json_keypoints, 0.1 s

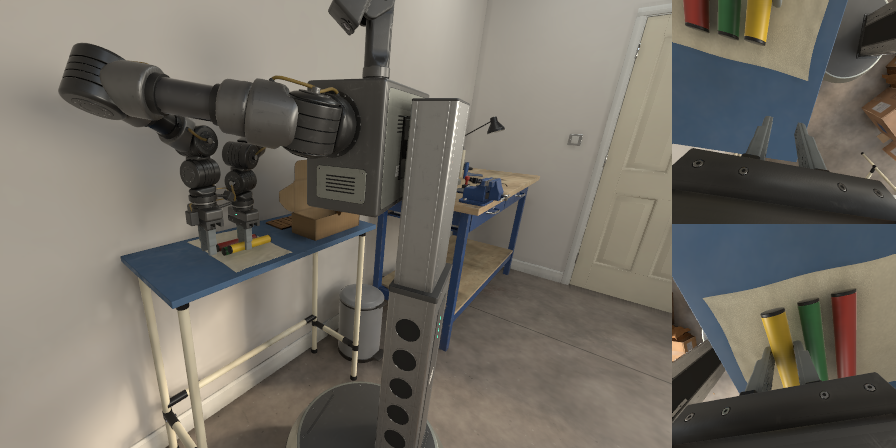R 442 64 39, 0 0 -100, 96 -26 0, 27. L 422 223 85, 0 0 -100, -97 26 0, 32. Base. Camera -257 770 431, 44 -84 -31, -88 -47 3
{"right": {"points": [442.2, 64.6, 158.5, 419.6, 70.5, 38.5, 465.1, 58.1, 38.6]}, "left": {"points": [422.6, 222.7, 205.0, 397.1, 229.3, 85.1, 447.3, 215.8, 84.9]}, "base": [0.0, 0.0, 0.000]}

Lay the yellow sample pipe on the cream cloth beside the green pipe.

{"right": {"points": [441.4, 64.7, 149.3, 424.0, 69.1, 29.3, 459.0, 59.8, 29.4]}, "left": {"points": [422.8, 222.3, 205.0, 397.3, 229.0, 85.1, 447.5, 215.5, 84.9]}}
